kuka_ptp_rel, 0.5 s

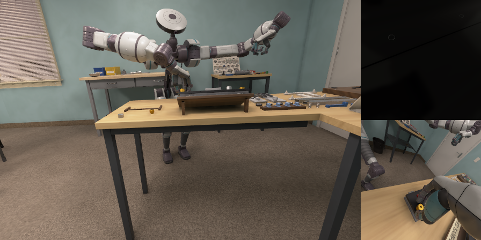R joints 141 49 -114 109 -49 52 114, 638 -92 818, 0 4 -100, -28 96 4, 23, tips 22 37 153, 34 79 154, 9 79 155. L joints 131 86 -75 93 131 -113 -87, 521 569 1019, -1 1 -100, 33 94 0, 4, tips 25 -41 134, 26 -75 135, 9 -54 93. Torso joints 270. Base. Camera 1579 -406 969, -91 28 -31, 31 95 -5

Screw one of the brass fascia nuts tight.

R: PTP_REL {A1 -4.37, A2 -14.39, A3 5.59, A4 -13.02, A5 0.94, A6 37.99, A7 -45.43}
R: GRIP(22.4)
L: PTP_REL {A1 0.13, A2 0.00, A3 0.11, A4 0.17, A5 0.06, A6 -0.04, A7 0.25}
